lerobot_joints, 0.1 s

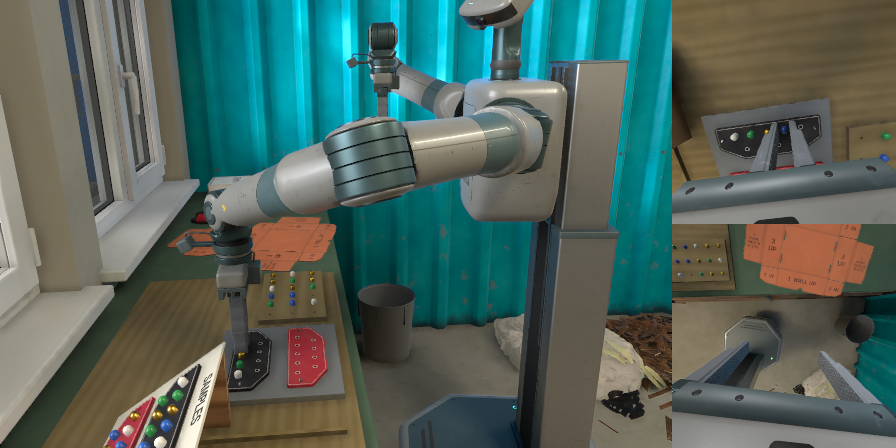R joints 110 57 -67 142 -51 104 -88, 325 -261 336, 0 0 -100, 0 -100 0, 128. L joints 99 57 -117 103 90 -70 55, 575 387 41, 0 0 -100, 17 -98 0, 20. Torso joints 636. Base. Camera 300 1240 537, 10 -95 -29, -99 -10 -3
{"right_j1.pos": 110.5, "right_j2.pos": 57.2, "right_j3.pos": -67.1, "right_j4.pos": 141.7, "right_j5.pos": -50.6, "right_j6.pos": 104.2, "right_j7.pos": -88.0, "right_grip.pos": 100, "left_j1.pos": 98.9, "left_j2.pos": 57.5, "left_j3.pos": -116.9, "left_j4.pos": 103.2, "left_j5.pos": 90.2, "left_j6.pos": -70.0, "left_j7.pos": 54.6, "left_grip.pos": 16, "t1.pos": 636.1, "forward.pos": 0.0, "left.pos": 0.0, "turn_left.pos": 0.0}

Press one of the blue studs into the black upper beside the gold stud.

{"right_j1.pos": 110.5, "right_j2.pos": 57.2, "right_j3.pos": -67.1, "right_j4.pos": 141.8, "right_j5.pos": -50.6, "right_j6.pos": 104.1, "right_j7.pos": -88.0, "right_grip.pos": 100, "left_j1.pos": 99.5, "left_j2.pos": 57.6, "left_j3.pos": -116.7, "left_j4.pos": 103.6, "left_j5.pos": 90.5, "left_j6.pos": -70.6, "left_j7.pos": 54.8, "left_grip.pos": 20, "t1.pos": 636.4, "forward.pos": 0.0, "left.pos": 0.0, "turn_left.pos": 0.0}
